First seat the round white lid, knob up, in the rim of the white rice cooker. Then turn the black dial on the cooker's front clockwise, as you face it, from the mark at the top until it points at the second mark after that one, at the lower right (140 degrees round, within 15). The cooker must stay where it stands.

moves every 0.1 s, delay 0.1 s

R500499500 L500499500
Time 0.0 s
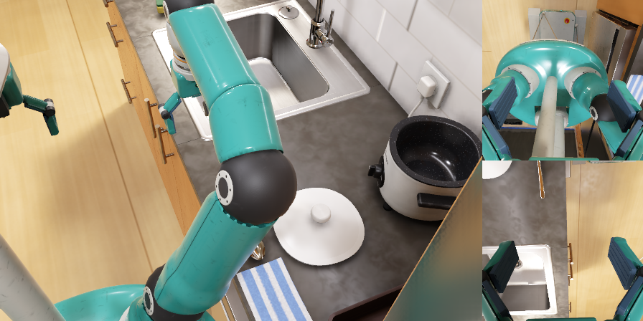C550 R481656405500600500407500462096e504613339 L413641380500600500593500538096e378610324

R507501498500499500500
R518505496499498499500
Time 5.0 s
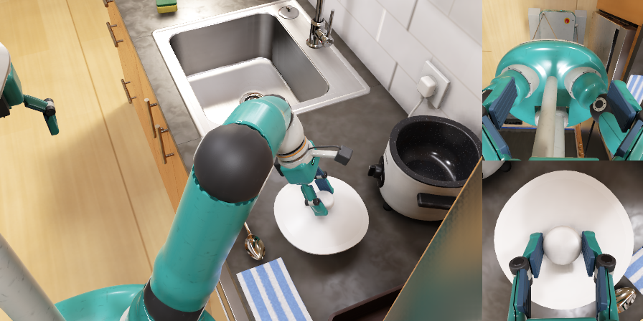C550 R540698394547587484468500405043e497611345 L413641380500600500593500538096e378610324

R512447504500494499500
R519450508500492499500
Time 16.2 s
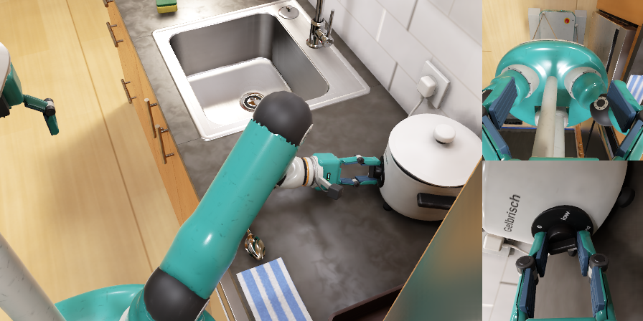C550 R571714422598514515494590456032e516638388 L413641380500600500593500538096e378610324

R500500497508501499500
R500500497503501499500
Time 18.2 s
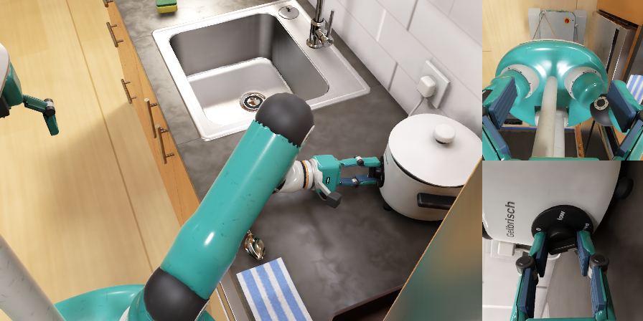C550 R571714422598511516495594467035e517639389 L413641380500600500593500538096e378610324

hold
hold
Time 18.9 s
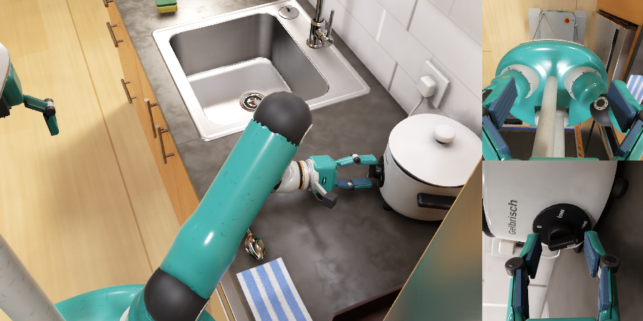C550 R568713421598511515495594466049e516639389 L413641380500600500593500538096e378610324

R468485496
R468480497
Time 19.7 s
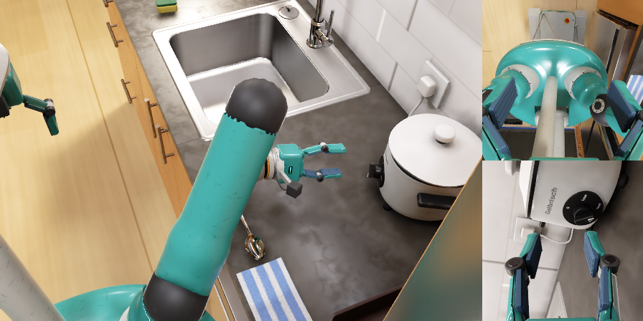C550 R550702420598511515495594466049e505629386 L413641380500600500593500538096e378610324

hold
hold
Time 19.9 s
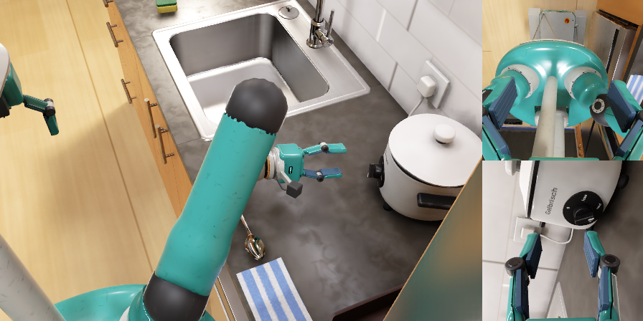C550 R550702420598511515495594466049e505629386 L413641380500600500593500538096e378610324

hold
hold
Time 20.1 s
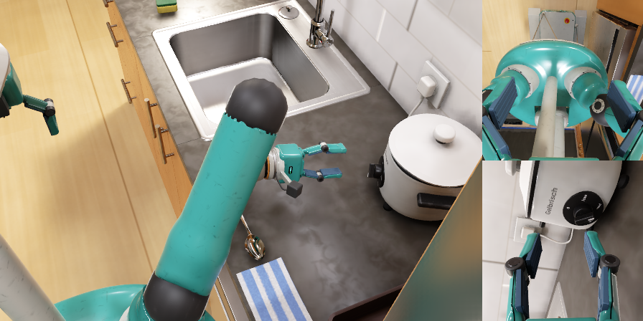C550 R550702420598511515495594466049e505629386 L413641380500600500593500538096e378610324

hold
hold
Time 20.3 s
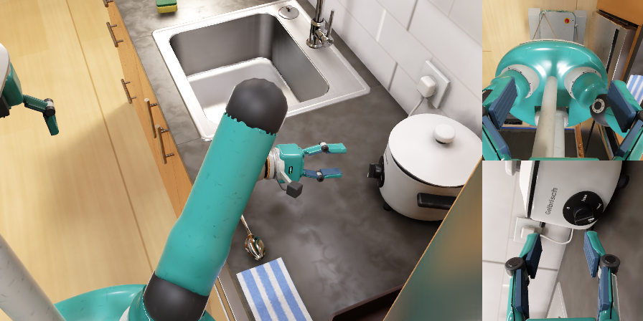C550 R550702420598511515495594466049e505629386 L413641380500600500593500538096e378610324

done
